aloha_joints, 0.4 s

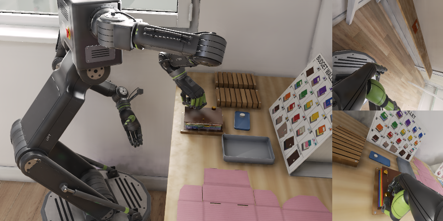R joints 89 44 -125 134 -136 98 -27, 343 -243 824, 0 0 -100, 59 -81 0, 4, tips 17 32 106, 18 59 108, 6 43 73, -10 41 66, -21 39 59. L joints -19 9 -19 81 67 -59 33, 175 -23 607, -40 -91 -8, -52 16 84, 96, tips 15 12 123, 21 -106 124, 4 -106 125, -13 -107 122, -28 -104 102. Torso joints 409. Base. Camera -338 -1427 1616, 37 78 -51, 91 -41 3
[-0.330, 0.153, -0.337, 1.419, 1.174, -1.021, 0.578, 1.00, 0.015, 0.012, 0.123, 0.021, -0.106, 0.124, 0.004, -0.106, 0.125, -0.013, -0.107, 0.122, -0.028, -0.104, 0.102, 1.545, 0.776, -2.186, 2.334, -2.367, 1.713, -0.477, 0.04, 0.017, 0.032, 0.106, 0.018, 0.059, 0.108, 0.006, 0.043, 0.073, -0.010, 0.041, 0.066, -0.021, 0.039, 0.059, 0.409, 0.000, 0.000, 0.000]

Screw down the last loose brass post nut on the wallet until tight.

[-0.328, 0.153, -0.338, 1.415, 1.175, -1.020, 0.575, 1.00, 0.015, 0.012, 0.123, 0.021, -0.106, 0.124, 0.004, -0.106, 0.125, -0.013, -0.107, 0.122, -0.028, -0.104, 0.102, 1.510, 0.653, -2.028, 2.028, -1.767, 1.789, 0.128, 0.00, 0.020, 0.053, 0.094, 0.023, 0.040, 0.094, 0.006, 0.043, 0.068, -0.010, 0.041, 0.060, -0.021, 0.039, 0.056, 0.410, 0.000, 0.000, 0.000]
